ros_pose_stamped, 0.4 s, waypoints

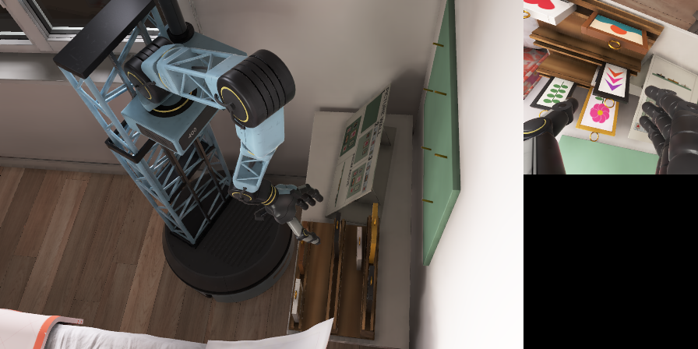R 528 -21 242, 55 27 -79, -59 79 -14, 111, tips 0 -68 176, 30 66 178, 0 66 178, -30 66 178. Camera 927 -529 1674, -37 34 -86, 82 55 -14
pose: {position: {x: 0.5281, y: -0.0212, z: 0.2422}, orientation: {x: -0.319, y: 0.891, z: 0.037, w: 0.320}}
gripper: {position: 0.1110}
thumb: {thumb_x: 0.0000, thumb_y: -0.0682, thumb_z: 0.1758}
index: {index_x: 0.0303, index_y: 0.0660, index_z: 0.1783}
middle: {middle_x: 0.0000, middle_y: 0.0660, middle_z: 0.1780}
ring: {ring_x: -0.0303, ring_y: 0.0659, ring_z: 0.1784}

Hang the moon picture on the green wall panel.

pose: {position: {x: 0.5764, y: 0.0063, z: 0.1558}, orientation: {x: -0.319, y: 0.891, z: 0.038, w: 0.320}}
gripper: {position: 0.1113}
thumb: {thumb_x: 0.0000, thumb_y: -0.0683, thumb_z: 0.1757}
index: {index_x: 0.0303, index_y: 0.0661, index_z: 0.1782}
middle: {middle_x: 0.0000, middle_y: 0.0657, middle_z: 0.1779}
ring: {ring_x: -0.0303, ring_y: 0.0663, ring_z: 0.1783}
